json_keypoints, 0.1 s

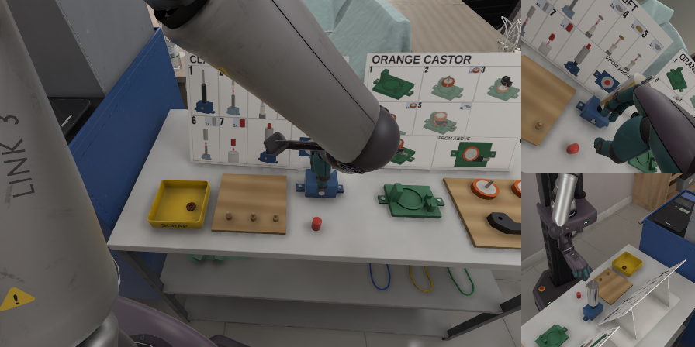R 483 -121 173, 2 1 -100, 96 28 2, 33, tips 15 23 124, 24 71 126, 6 71 125, -10 40 66, -21 39 60. Camera 111 -148 594, 61 25 -75, 34 -94 -3
{"arm": {"points": [480.8, -121.6, 293.1, 458.0, -128.0, 172.5, 508.6, -113.3, 173.7], "thumb": [15.3, 23.3, 124.4], "index": [24.1, 71.2, 125.6], "middle": [6.2, 71.0, 125.2], "ring": [-9.9, 40.4, 65.9], "little": [-21.3, 39.2, 59.8]}}

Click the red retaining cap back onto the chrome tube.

{"arm": {"points": [472.6, -131.8, 226.5, 449.5, -138.5, 105.9, 501.0, -123.6, 107.1], "thumb": [15.4, 23.4, 124.3], "index": [23.9, 70.9, 125.5], "middle": [6.1, 70.9, 125.1], "ring": [-9.6, 40.3, 66.0], "little": [-21.1, 39.3, 59.1]}}
